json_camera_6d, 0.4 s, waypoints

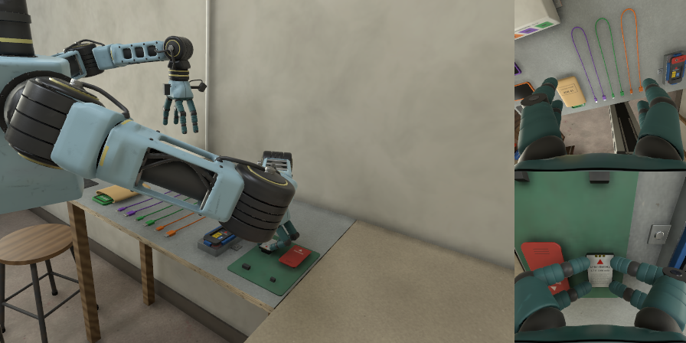R 32 193 841, -6 94 34, -82 -24 52, 22, tips 19 -19 109, 19 19 109, -19 19 109, -19 -19 109. L -239 -145 1016, -6 94 33, 63 30 -72, 112, tips 19 66 131, 19 -66 131, -19 -66 131, -19 66 131. Base. Camera 474, 6 -94 -34
{"right": {"position": [0.032, 0.193, 0.841], "rotation": [-0.566, 0.244, -0.787, -0.822, -0.238, 0.518], "gripper": 0.022, "thumb": [0.019, -0.019, 0.109], "index": [0.019, 0.019, 0.109], "middle": [-0.019, 0.019, 0.109], "ring": [-0.019, -0.019, 0.109]}, "left": {"position": [-0.239, -0.145, 1.016], "rotation": [0.778, -0.165, 0.607, 0.626, 0.298, -0.721], "gripper": 0.112, "thumb": [0.019, 0.066, 0.131], "index": [0.019, -0.066, 0.131], "middle": [-0.019, -0.066, 0.131], "ring": [-0.019, 0.066, 0.131]}, "base": [0.000, 0.000, 0.000]}

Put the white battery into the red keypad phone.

{"right": {"position": [0.023, 0.163, 0.832], "rotation": [-0.206, 0.316, -0.926, -0.977, -0.125, 0.174], "gripper": 0.007, "thumb": [0.019, -0.013, 0.106], "index": [0.019, 0.010, 0.104], "middle": [-0.019, 0.010, 0.104], "ring": [-0.019, -0.010, 0.104]}, "left": {"position": [-0.239, -0.145, 1.016], "rotation": [0.778, -0.166, 0.606, 0.626, 0.298, -0.721], "gripper": 0.112, "thumb": [0.019, 0.066, 0.131], "index": [0.019, -0.066, 0.131], "middle": [-0.019, -0.066, 0.131], "ring": [-0.019, 0.066, 0.131]}, "base": [0.000, 0.000, 0.000]}
